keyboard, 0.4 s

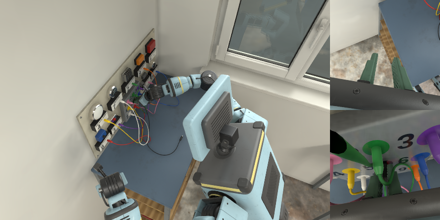R -169 1138 991, -66 69 29, 40 0 92, 11. L -214 968 371, -22 91 36, 86 0 51, 28. Base. Camera 1279, 1 78 63, 100 -1 0

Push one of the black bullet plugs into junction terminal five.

R> z13
